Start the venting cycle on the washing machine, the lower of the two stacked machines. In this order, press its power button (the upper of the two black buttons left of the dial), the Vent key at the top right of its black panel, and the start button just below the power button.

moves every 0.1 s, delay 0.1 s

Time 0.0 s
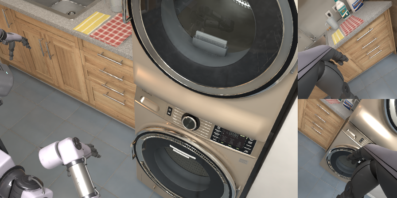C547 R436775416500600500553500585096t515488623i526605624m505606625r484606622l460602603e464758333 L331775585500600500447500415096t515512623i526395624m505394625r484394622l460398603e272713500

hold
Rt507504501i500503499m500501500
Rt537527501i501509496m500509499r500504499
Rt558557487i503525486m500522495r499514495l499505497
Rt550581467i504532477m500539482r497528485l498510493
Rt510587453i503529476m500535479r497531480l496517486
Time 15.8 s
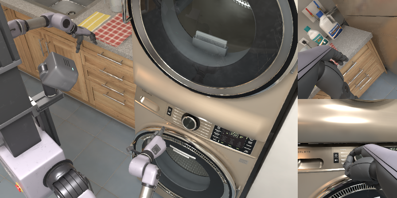C547 R510817477500561579577450539000t533578594i526610621m505540564r489538559l473536554e481836356 L417775599500600500429500430096t515512623i526395624m505394625r484394622l460398603e341713529

hold
hold
hold
hold
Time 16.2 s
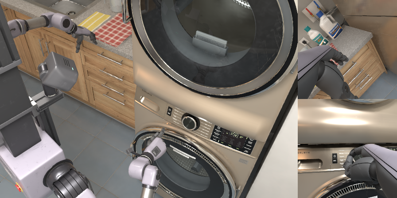C547 R510816475499561579577450539000t533578594i526610621m505540564r489538559l473536554e483832353 L417775599500600500429500430096t515512623i526395624m505394625r484394622l460398603e341713529

hold
hold
hold
hold
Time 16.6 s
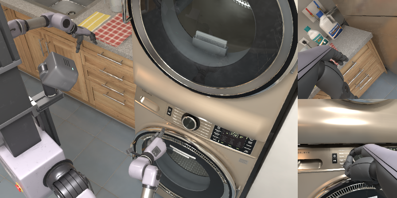C547 R510816475499561579577450539000t533578594i526610621m505540564r489538559l473536554e483832353 L417775599500600500429500430096t515512623i526395624m505394625r484394622l460398603e341713529

hold
hold
hold
hold
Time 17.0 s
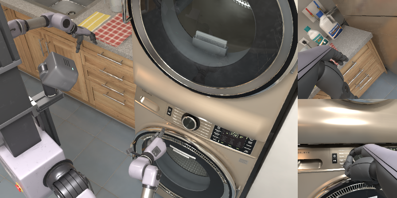C547 R510816475499561579577450539000t533578594i526610621m505540564r489538559l473536554e483832353 L417775599500600500429500430096t515512623i526395624m505394625r484394622l460398603e341713529

hold
hold
hold
hold
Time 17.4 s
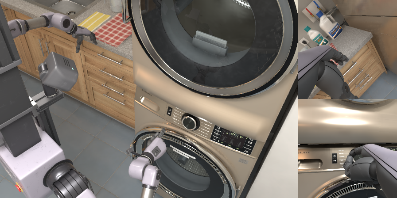C547 R510816475499561579577450539000t533578594i526610621m505540564r489538559l473536554e483832353 L417775599500600500429500430096t515512623i526395624m505394625r484394622l460398603e341713529

hold
hold
hold
hold
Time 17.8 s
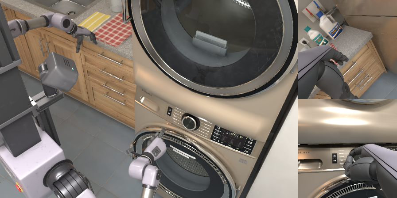C547 R510816475499561579577450539000t533578594i526610621m505540564r489538559l473536554e483832353 L417775599500600500429500430096t515512623i526395624m505394625r484394622l460398603e341713529

hold
hold
hold
hold
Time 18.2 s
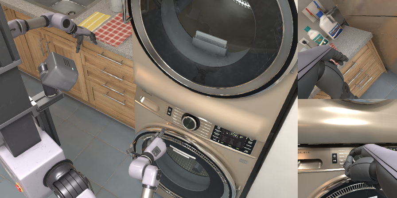C547 R510816475499561579577450539000t533578594i526610621m505540564r489538559l473536554e483832353 L417775599500600500429500430096t515512623i526395624m505394625r484394622l460398603e341713529

hold
hold
hold
hold
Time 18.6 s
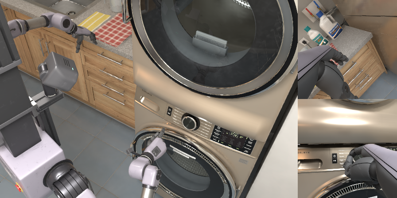C547 R510816475499561579577450539000t533578594i526610621m505540564r489538559l473536554e483832353 L417775599500600500429500430096t515512623i526395624m505394625r484394622l460398603e341713529

hold
hold
hold
hold
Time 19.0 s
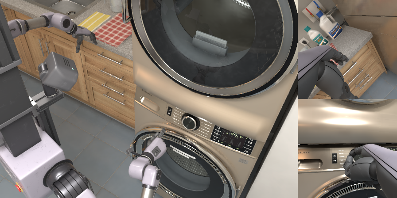C547 R510816475499561579577450539000t533578594i526610621m505540564r489538559l473536554e483832353 L417775599500600500429500430096t515512623i526395624m505394625r484394622l460398603e341713529

hold
hold
hold
hold
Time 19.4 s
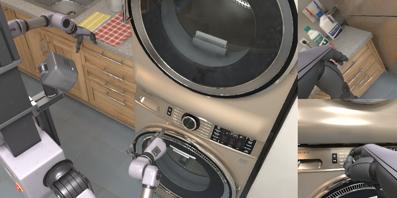C547 R510816475499561579577450539000t533578594i526610621m505540564r489538559l473536554e483832353 L417775599500600500429500430096t515512623i526395624m505394625r484394622l460398603e341713529

hold
hold
hold
hold
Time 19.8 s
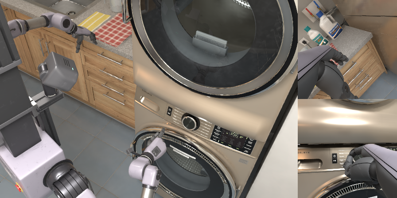C547 R510816475499561579577450539000t533578594i526610621m505540564r489538559l473536554e483832353 L417775599500600500429500430096t515512623i526395624m505394625r484394622l460398603e341713529

done
